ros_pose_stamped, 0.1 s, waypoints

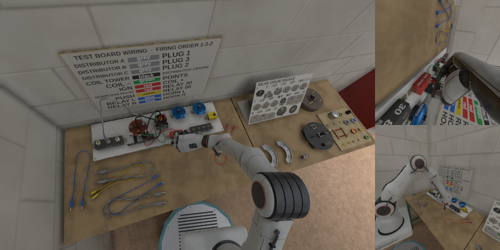R 670 163 86, 76 34 -55, -45 89 -8, 0, tips 25 53 155, 26 77 157, 9 64 90, -14 61 80, -31 59 73. Base. Camera 300 244 989, 42 -14 -89, -9 -99 11
pose: {position: {x: 0.6705, y: 0.1628, z: 0.0864}, orientation: {x: -0.225, y: 0.852, z: 0.075, w: 0.467}}
gripper: {position: 0.0000}
thumb: {thumb_x: 0.0247, thumb_y: 0.0528, thumb_z: 0.1547}
index: {index_x: 0.0261, index_y: 0.0775, index_z: 0.1571}
middle: {middle_x: 0.0094, middle_y: 0.0637, middle_z: 0.0898}
ring: {ring_x: -0.0140, ring_y: 0.0613, ring_z: 0.0798}
little: {little_x: -0.0315, little_y: 0.0587, little_z: 0.0729}
base: {forward: 0.0000, left: 0.0000, turn_left: 0.000}

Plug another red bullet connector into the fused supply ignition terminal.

pose: {position: {x: 0.6850, y: 0.1865, z: 0.1045}, orientation: {x: -0.094, y: 0.822, z: 0.063, w: 0.557}}
thumb: {thumb_x: 0.0258, thumb_y: 0.0642, thumb_z: 0.1491}
index: {index_x: 0.0285, index_y: 0.0662, index_z: 0.1507}
middle: {middle_x: 0.0093, middle_y: 0.0637, middle_z: 0.0900}
ring: {ring_x: -0.0142, ring_y: 0.0613, ring_z: 0.0799}
little: {little_x: -0.0310, little_y: 0.0587, little_z: 0.0731}
base: {forward: -0.0001, left: -0.0003, turn_left: 0.000}
